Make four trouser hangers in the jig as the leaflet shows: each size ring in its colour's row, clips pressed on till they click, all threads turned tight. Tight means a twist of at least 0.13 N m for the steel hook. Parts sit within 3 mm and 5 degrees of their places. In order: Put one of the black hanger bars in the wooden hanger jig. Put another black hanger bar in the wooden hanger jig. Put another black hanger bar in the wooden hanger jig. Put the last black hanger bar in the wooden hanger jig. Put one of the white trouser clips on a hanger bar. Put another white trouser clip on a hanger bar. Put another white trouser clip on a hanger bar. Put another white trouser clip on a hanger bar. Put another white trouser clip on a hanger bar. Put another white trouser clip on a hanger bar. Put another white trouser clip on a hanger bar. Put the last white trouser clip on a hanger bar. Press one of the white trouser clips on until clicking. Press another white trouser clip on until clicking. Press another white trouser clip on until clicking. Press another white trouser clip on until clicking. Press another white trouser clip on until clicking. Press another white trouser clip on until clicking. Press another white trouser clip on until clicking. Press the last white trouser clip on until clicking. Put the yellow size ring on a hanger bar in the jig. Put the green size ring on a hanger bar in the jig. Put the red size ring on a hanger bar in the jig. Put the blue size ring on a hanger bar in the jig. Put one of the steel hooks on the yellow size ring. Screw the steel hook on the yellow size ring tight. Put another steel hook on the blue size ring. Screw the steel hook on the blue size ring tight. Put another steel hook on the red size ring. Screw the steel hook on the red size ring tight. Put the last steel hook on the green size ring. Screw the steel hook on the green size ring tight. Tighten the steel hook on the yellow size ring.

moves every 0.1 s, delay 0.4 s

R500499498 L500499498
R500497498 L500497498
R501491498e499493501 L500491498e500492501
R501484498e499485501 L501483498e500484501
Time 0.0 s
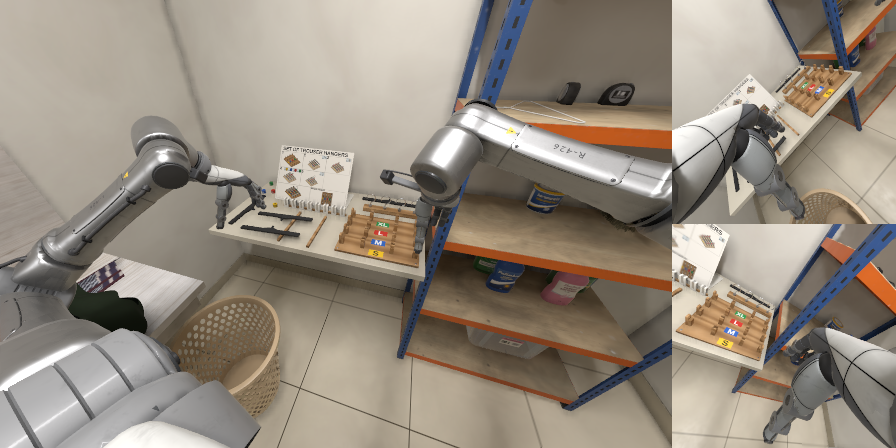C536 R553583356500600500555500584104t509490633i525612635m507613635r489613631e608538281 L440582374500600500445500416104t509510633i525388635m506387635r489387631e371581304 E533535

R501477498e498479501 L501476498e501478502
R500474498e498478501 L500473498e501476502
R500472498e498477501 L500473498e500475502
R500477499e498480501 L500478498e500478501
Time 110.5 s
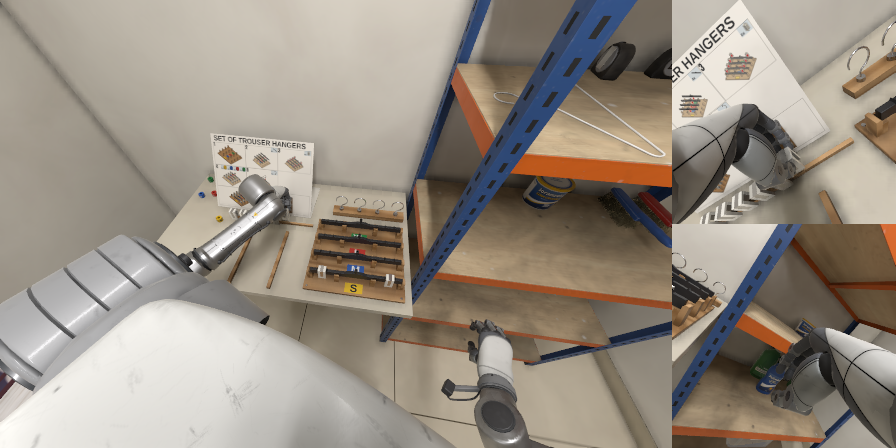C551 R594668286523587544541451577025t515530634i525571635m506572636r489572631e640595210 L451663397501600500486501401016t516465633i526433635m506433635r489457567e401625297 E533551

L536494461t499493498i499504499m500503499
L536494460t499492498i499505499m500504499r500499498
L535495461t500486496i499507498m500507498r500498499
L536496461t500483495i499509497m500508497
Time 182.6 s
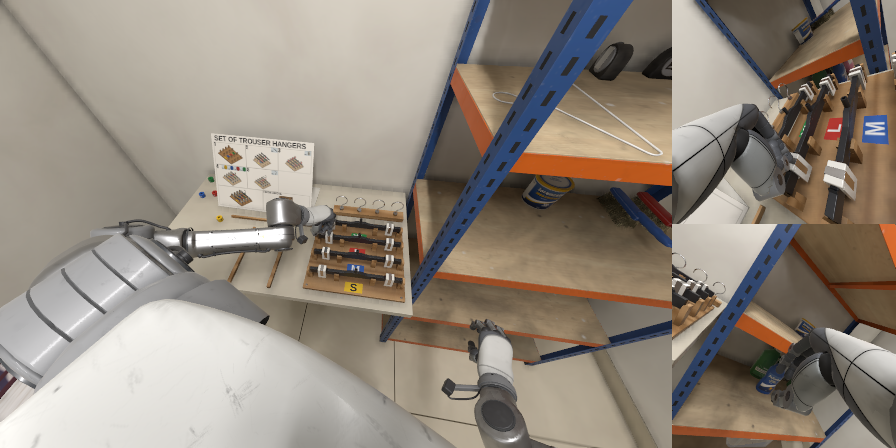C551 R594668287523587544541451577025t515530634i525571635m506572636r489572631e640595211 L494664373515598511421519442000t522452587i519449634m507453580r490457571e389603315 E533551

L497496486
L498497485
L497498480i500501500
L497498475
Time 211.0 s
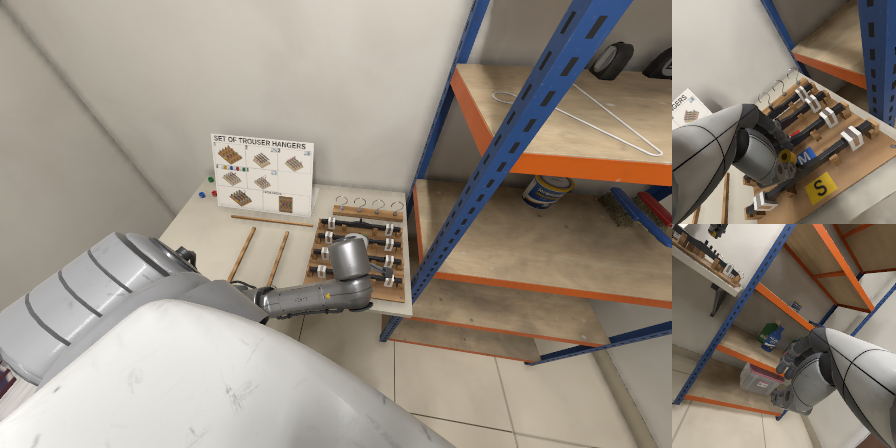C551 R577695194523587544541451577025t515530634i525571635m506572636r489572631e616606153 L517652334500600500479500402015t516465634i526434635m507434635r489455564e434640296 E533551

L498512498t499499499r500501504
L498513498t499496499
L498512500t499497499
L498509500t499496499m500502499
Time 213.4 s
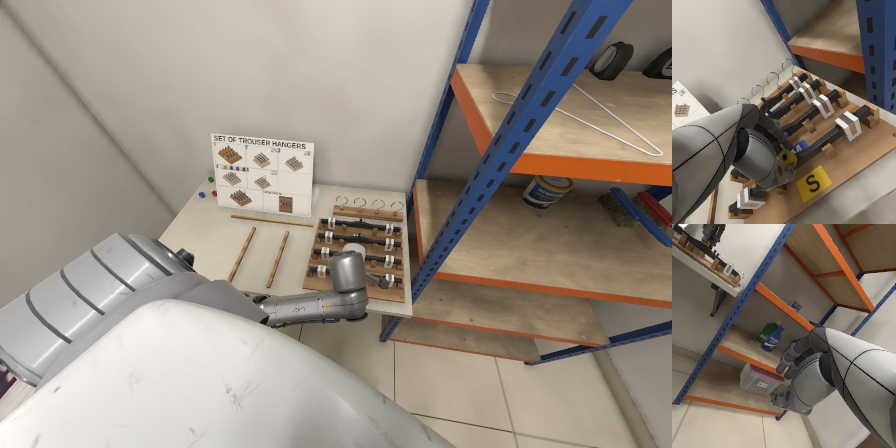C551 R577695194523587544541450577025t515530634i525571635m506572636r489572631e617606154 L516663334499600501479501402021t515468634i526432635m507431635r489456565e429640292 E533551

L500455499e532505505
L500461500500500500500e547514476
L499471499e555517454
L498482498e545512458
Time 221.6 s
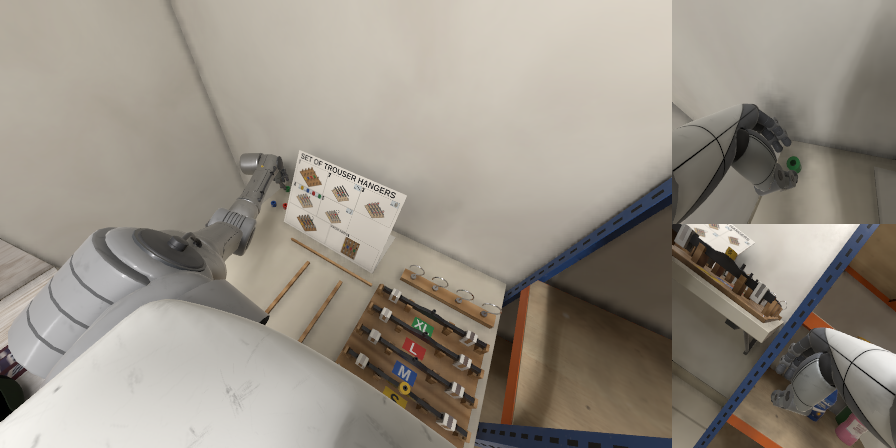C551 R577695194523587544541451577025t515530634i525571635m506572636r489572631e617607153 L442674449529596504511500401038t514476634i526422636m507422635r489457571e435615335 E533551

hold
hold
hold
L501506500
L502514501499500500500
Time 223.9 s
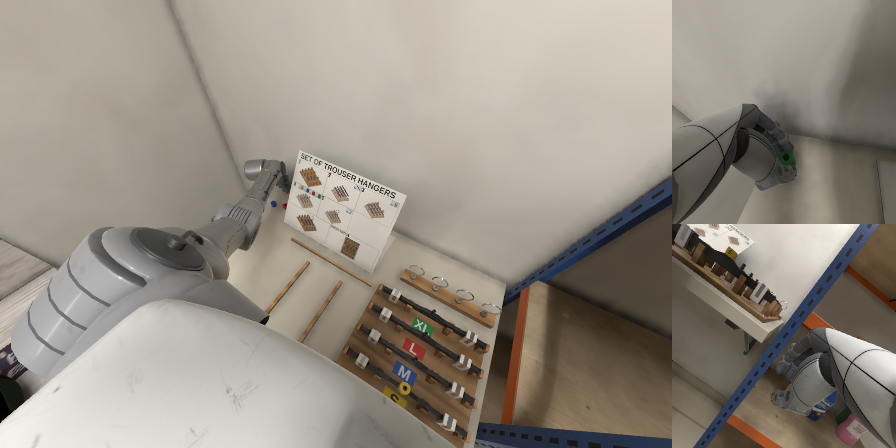C551 R577695194523587544541451577025t515530634i525571635m506572636r489572631e617607153 L443681449529596503511500401020t515468634i526433636m507432635r489457571e438614338 E533551

L490484485500503499500t501481494i498512496m499509496r500500497
L486484478500505499500t501481494m499510496r500500497
L482481472500506500500t501481494i498513496r500500497
L478477466500508500500t501483495i498511497m500508497r500499497
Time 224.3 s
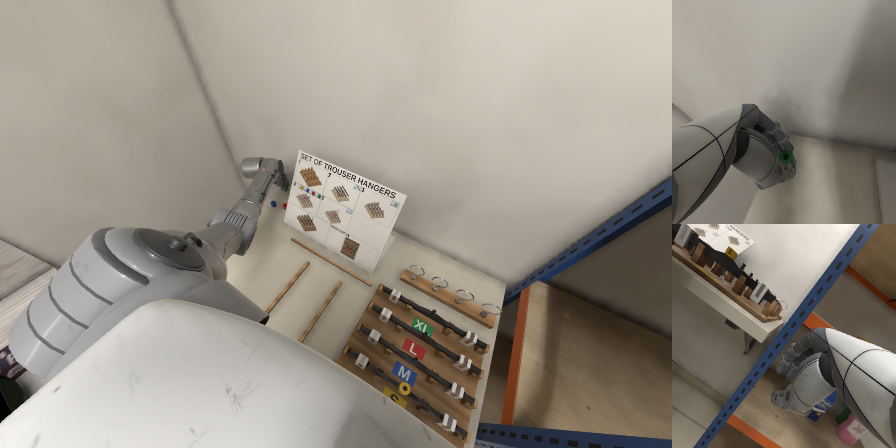C551 R577695194523587544541451577025t515530634i525571635m506572636r489572631e616606153 L442677447529596503511500401016t516465633i526434635m507434635r489457569e436616335 E533551

L474474462500509499500t500486496i498508497m500506497r500499497
L473473459500509499500t500490497i498506498m500505498r500499497
L474472458499509499500t500493498i499505498m500503499
L482473455499510499500t499495499i499504499m500502500r500499498
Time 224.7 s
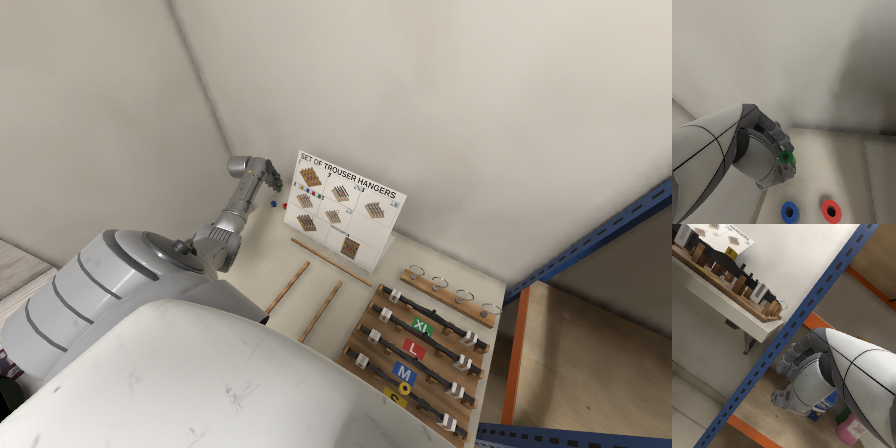C551 R577695194523587544541451577025t515530634i525571635m506572636r489572631e617607153 L435670437529596501504500400015t516465633i526435635m506434635r489457565e426621326 E533551

L492476453499512499500t499496499r500498499
L508481454499512500500t499496499i499503499r500499500
L524487456499512500500t499497499m500501499r500500502
L537493461499510499500t499498499i500502499m500500499r500501503e501511477
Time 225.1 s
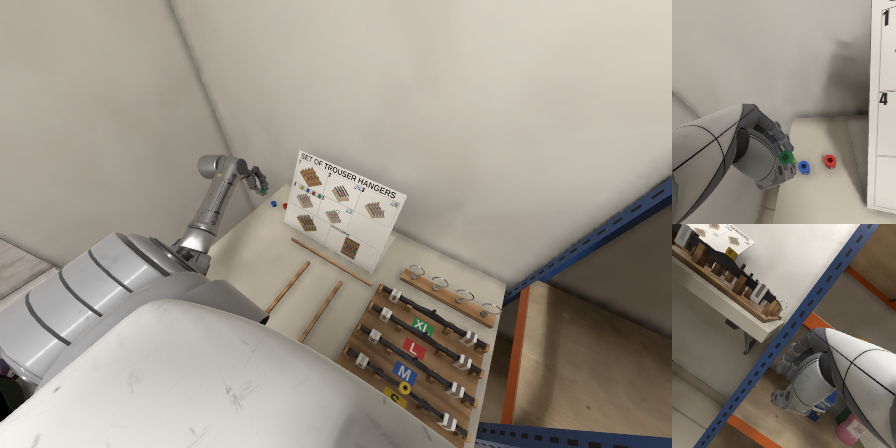C551 R577695194523587544541450577025t515530634i525571635m506572636r489572631e617607153 L425658420529596498491500400016t516466634i526435635m507434635r489455562e410623312 E533551

L544497465499509499500t499498500r500501503e507513481
L547500467499509499500t499493499i500503500m500501500e509512484
L546500467499510499500t500487497i499506499m500504499e509511486
L546500467499510499500t501481494i498509497m500508497r500500499
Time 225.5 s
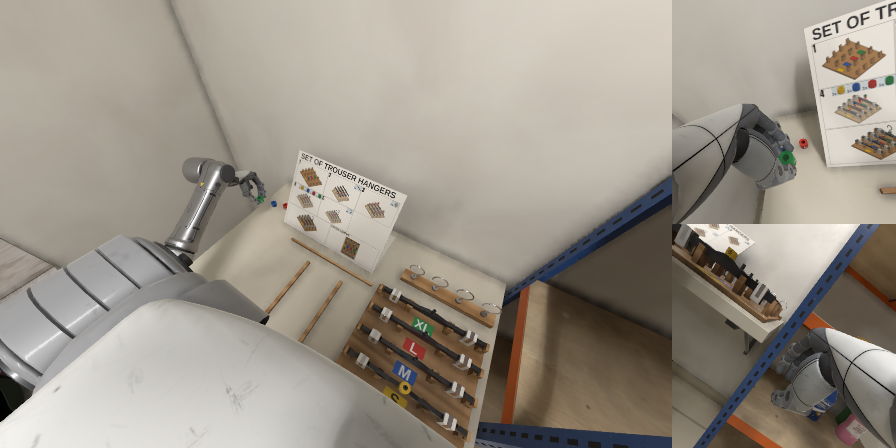C551 R577695194523587544541450577025t515530634i525571635m506572636r489572631e617607153 L430651401527596493475500403017t516468634i526435635m506434635r489454562e401624298 E533551

L546500468499509499500t500488496i498508497m500506498r500499498
L547500468499509499500t499493498i499505498m500504499r500499497
L546499468500509499500t499495499i499504499m500503499
L546500467500509499500t499497499i499503499m500501499
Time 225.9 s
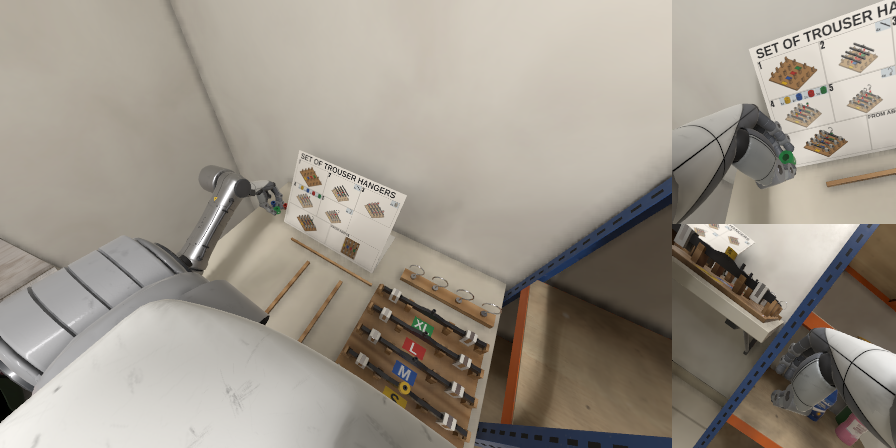C551 R577695194523587544541451577025t515530634i525571635m506572636r489572631e617606153 L450651387527596489462500407016t516466634i526435636m506434635r489455564e404630290 E533551

L545500467499509499500t499498499i499502499r500500501e517510493
L545499468499509500500t499498500i500501500m501500500r500501503e519511494
L545499468500509500500t499497499
L545499468500508499500t499493498i499503499m500502499r500501502
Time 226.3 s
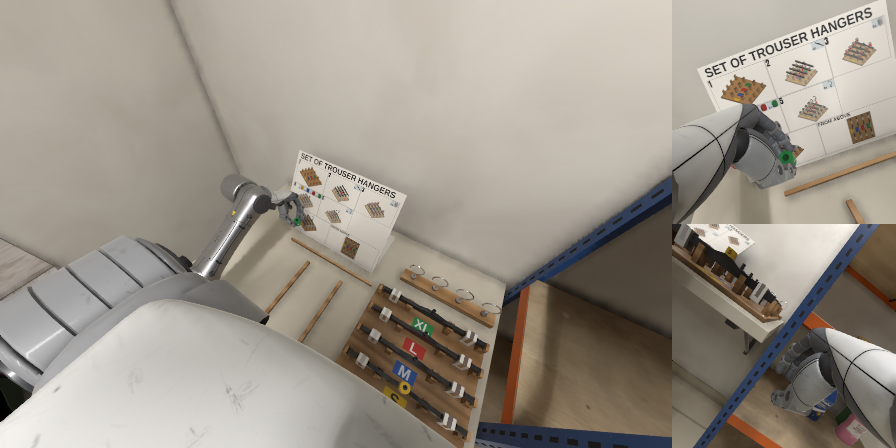C551 R577695194523587544541451577025t515530634i525571635m506572636r489572631e617606153 L469651374525596486451500413016t516467634i526435636m507434635r489454561e409633286 E533551

L545499468499508499500t499492498i499505499m499503499r500500499
L545499468499509499500t499495499i499503499
L545500468500509499500t499494499i499504499r500499498e525509498
L544499468500509500500t499495499i499503499e527509498
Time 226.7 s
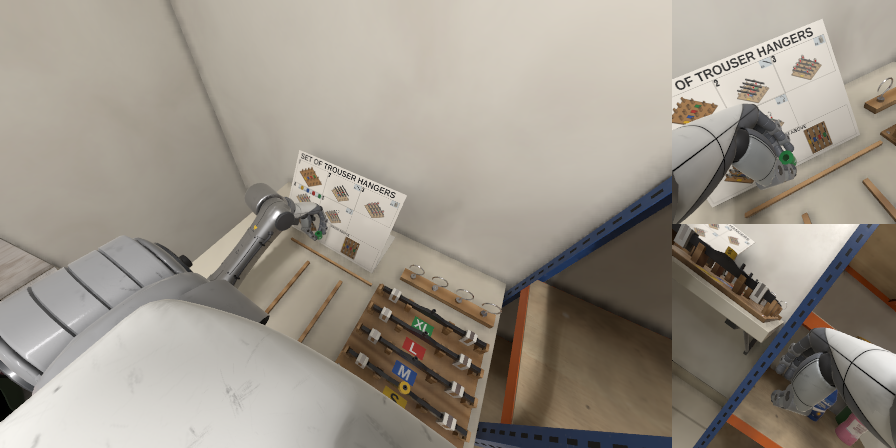C551 R577695194523587544541451577025t515530634i525571635m506572636r489572631e617606153 L489651360523596482440500420018t516467634i526434636m507433635r489455564e416638283 E533551

L544499468500509500500t499497499i500502499m500501500e527507499
L544499468499509499500t498498499m501500500r500500501e527506499
L545500468499509499500t498498499i500501499r500501503
L544499468500508500500t499498500
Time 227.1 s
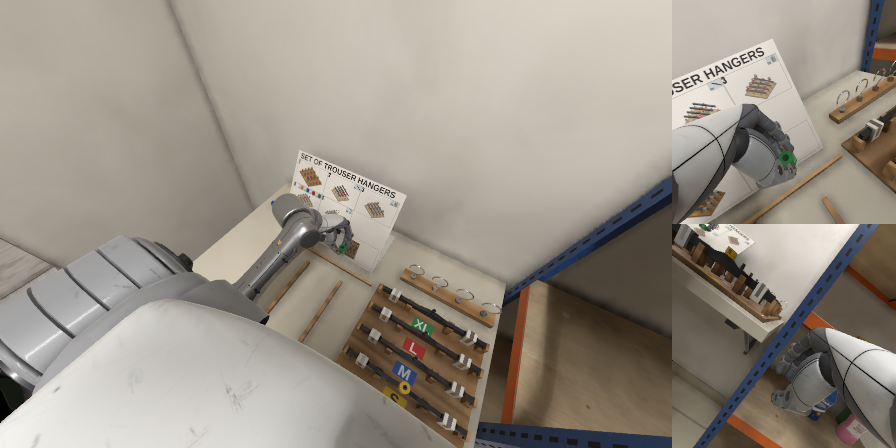C551 R577695194523587544541451577025t515530634i525571635m506572636r489572631e617606153 L508651346521596479430500428017t516467634i526435636m506434635r489455562e425641282 E533551

L544498468500508500500t499494498i499503499m500502499e523502507
L544499468500509499500t499490497i499505499m499504498r500500499e519500514
L544500468499509499500t500488497i499506499m499505498r500499498e517498520
L543499469499508499500t500487496i498507498m500506498r500499497e521497520
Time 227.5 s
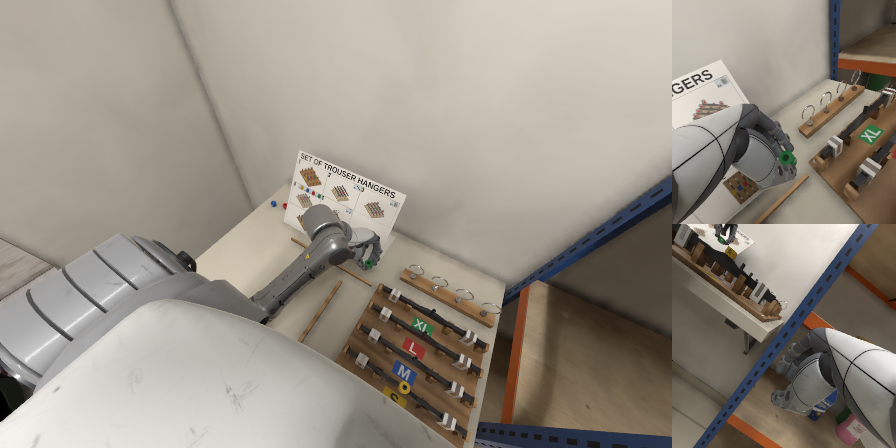C551 R577695194523587544541451577025t515530634i525571635m506572636r489572631e617606153 L528651332518596476422499438018t516468634i526435635m507433635r489455564e437644282 E533551

L543499469500508499500t500486496i498508498m500507498e523495522
L542499470500508499500t499489497i498507498m500506498r500499498e523494524
L537499473499507499500t499491498i499506498m500504498e521491528
L526499480499505499500t498494499i499504499m500503499r500499499e516493520
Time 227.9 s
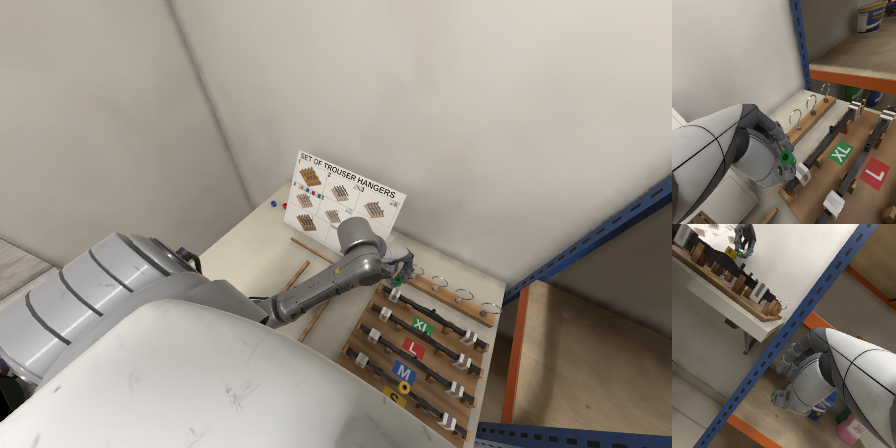C551 R577695194523587544541451577025t515530634i525571635m506572636r489572631e616606154 L547651319514596475414499448016t516466634i526435636m506434635r489455563e447645287 E533551

L515499488499503499500t498496499i500503499m500501499e511496509
L509499492499502499500t498497499i500501500r500501501e508497506
L508499493500502499500t498498499m501500500r500502502e507497508
L505499496t498498499r500502503e504498506
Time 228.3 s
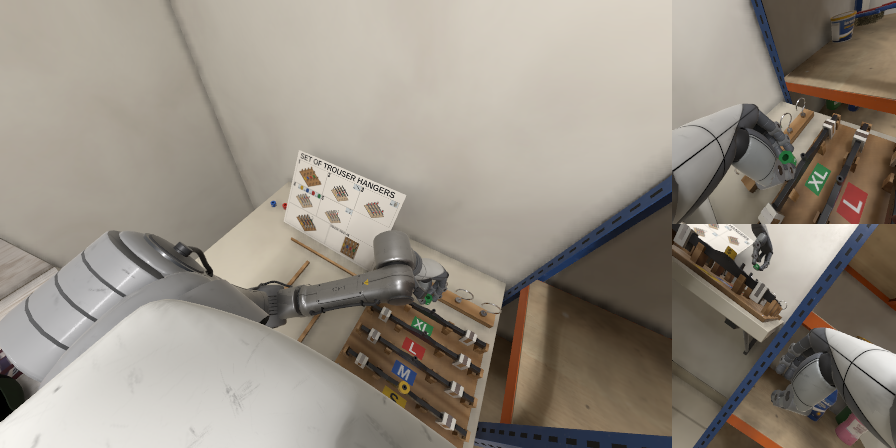C551 R576695194523587544541451577025t515530634i525571635m506572636r489572631e616606154 L564651306511596473409499458016t516466634i526435635m507434635r489453561e456642297 E533551

Lt499499499i499501499r500501504
Lt499499500r500501504
Lt499496499m499501499
Lt499492498i500503499m499503499r499500500
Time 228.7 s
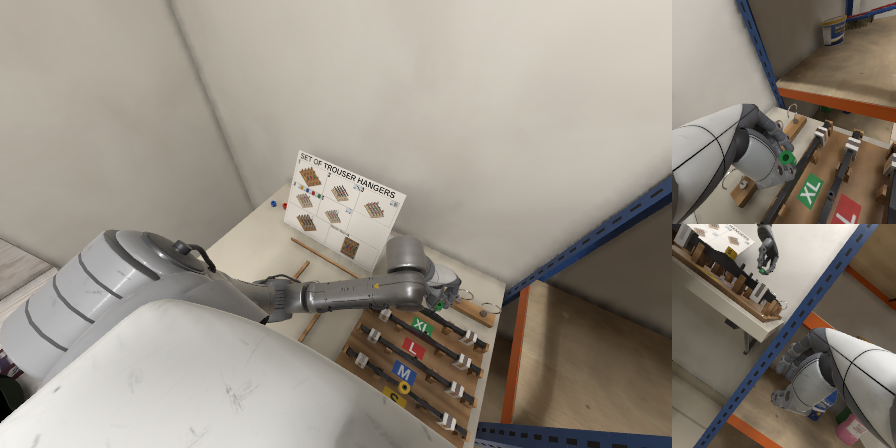C551 R576695194523587544541450577025t515530634i525571635m506572636r489572631e616606153 L569651303511596473408499461017t516467634i526435636m507433635r489455562e461640301 E533551

Lt500488497i499505499m499505498r500499497
Lt500487497i499506498m500506498
Lt500488497i499507498r500499497
L498500500t499490497i499506498m500505498r500499497
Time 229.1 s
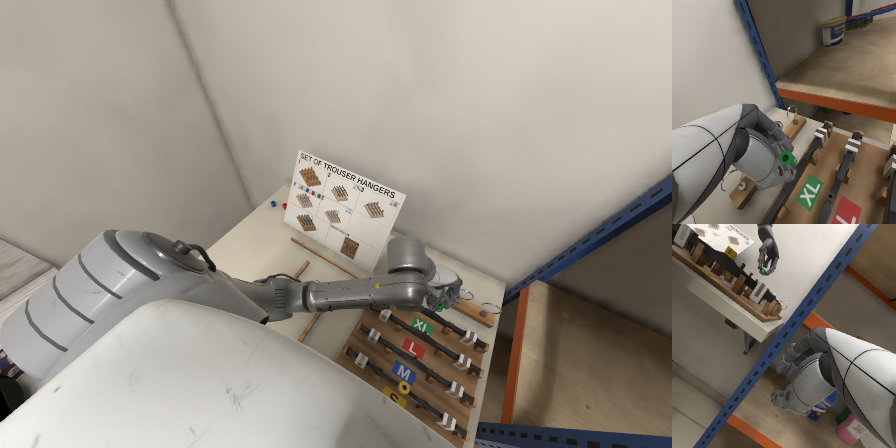C551 R576695194523587544541450577025t515530634i525571635m506572636r489572631e616606153 L569651303511595472408500461018t516468634i526435635m507433635r489456567e461640302 E533551

Lt499493498i499504499m500504499
L498499500t499495499i499503499m500503499r500499498
L498499500t498496499i499502499m500502499
Lt498497499r500500501
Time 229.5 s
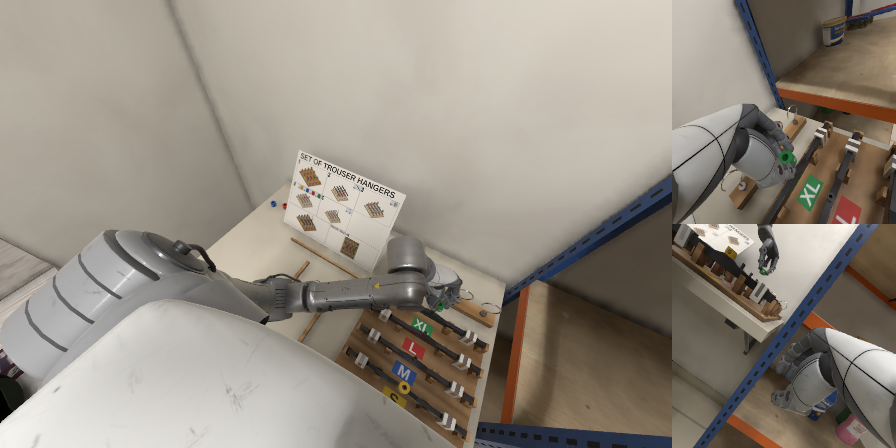C551 R576695194523587544541451577025t515530634i525571635m506572636r489572631e616606153 L569651303511595472408500461015t516466634i526435635m507434635r489455563e461640302 E533551

Lt498498499i500501500m500501499r500501503
Lt498497499
Lt499493498i500503499m500502499
Lt499491498i499505499m500504499r500500499
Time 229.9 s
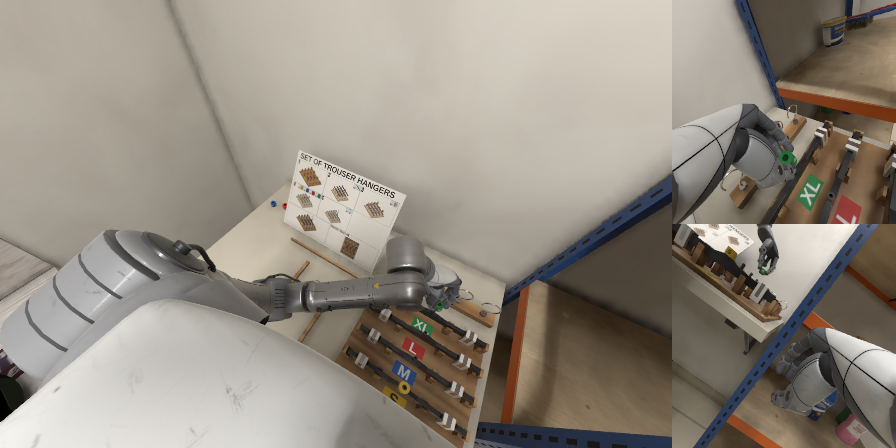C551 R576695194523587544541451577025t515530634i525571635m506572636r489572631e616606153 L569651303511595472408500461017t516467634i526435635m507434635r489454561e460640302 E533551

Lt499491498r500499498
Lt499490498m500505499
Lt499492498m500504499r500499498
Lt498495499i499503499m500503499
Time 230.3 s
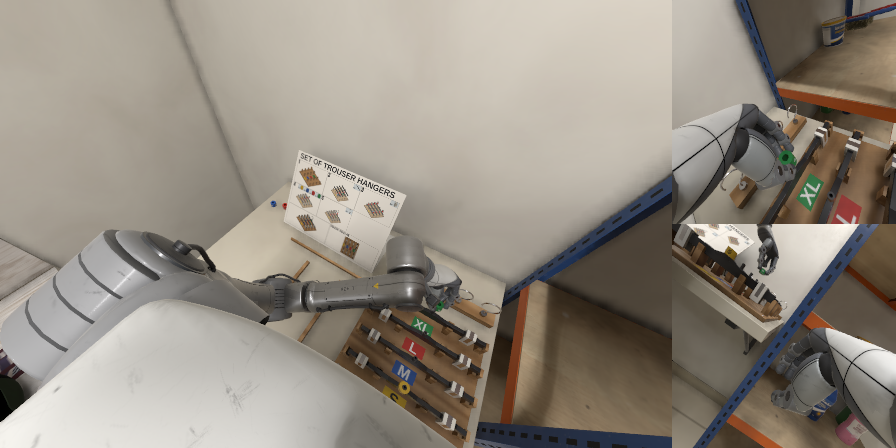C551 R576695194523587544541451577025t515530634i525571635m506572636r489572631e616606153 L569651303511595472408500461017t516467634i526435635m507434635r489455563e460640302 E533551

L499502499503501500500t498498499i500502499m500501499r500501501
L499508497508501499500t498498499i500501499r500501503
L498512497509500499500t498498499r500501503
L498513497505500499500t498498500r500501503
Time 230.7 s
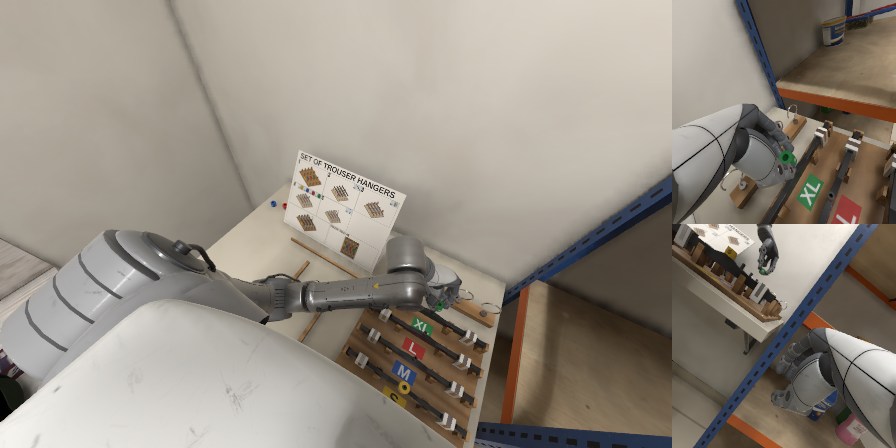C551 R576695194523587544541451577025t515530634i525571635m506572636r489572631e616606153 L569651303511595472408500461016t516466634i526435636m507434635r489453561e460640302 E533551

L498511499t498495499i499502500
L499508500t499491498i499504500m500504499r500500499
L499506500t499492498r500499497
L499505500t499494498
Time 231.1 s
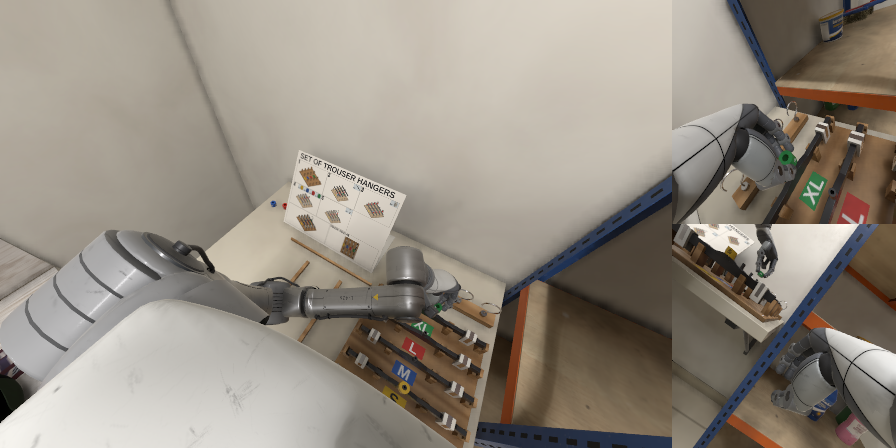C551 R576695194523587544541451577025t515530634i525571635m506572636r489572631e616606153 L569655302512598481408504462017t516468634i526435635m507434635r489455564e459641300 E533551

Lt498496499i499503499m500502499
L498503500t498496499r500500501
Lt498497499i500502499m500501500r500501502
L498502500t498497499i500501499r500501503
